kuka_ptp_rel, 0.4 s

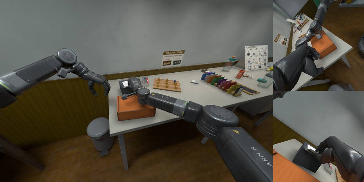R joints 92 14 -89 70 -5 -37 90, 766 43 91, 70 24 -67, 63 22 74, 0, tips 15 41 123, 21 53 125, 4 53 124, -13 52 122, -28 52 109. L joints 113 41 -90 67 126 -78 -55, 598 197 138, 1 -2 -100, -15 99 -2, 36, tips 15 -21 125, 21 -72 125, 4 -72 125, -12 -73 122, -28 -75 110. Torso joints 168. Base. Camera 183 0 445, 82 -1 -57, -1 -100 0

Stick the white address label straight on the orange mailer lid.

R: PTP_REL {A1 5.16, A2 -3.54, A3 -0.06, A4 -7.07, A5 8.54, A6 3.46, A7 -5.27}
R: SET_ring({ring_x -0.3, ring_y 1.1, ring_z 0.6})
L: PTP_REL {A1 -0.09, A2 0.05, A3 -0.03, A4 0.11, A5 -0.02, A6 0.10, A7 0.00}
L: GRIP(36.2)
